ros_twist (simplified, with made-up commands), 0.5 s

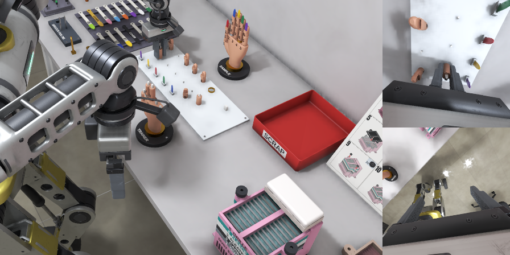R 296 -274 1157, 0 0 -100, 0 -100 0, 110. L 409 470 829, 0 0 -100, -89 -45 0, 16. Base. Camera 334 -767 1758, 11 68 -72, 99 -10 6

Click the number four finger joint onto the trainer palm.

right_twist: {linear: {x: 0.000, y: 0.000, z: 0.000}, angular: {x: 0.00, y: 0.00, z: 0.00}}
right_gripper: {position: 0.110}
left_twist: {linear: {x: -0.008, y: -0.106, z: 0.092}, angular: {x: 0.00, y: 0.00, z: 0.00}}
left_gripper: {position: 0.000}
cmd_vel: {linear: {x: 0.000, y: 0.000}, angular: {z: 0.000}}
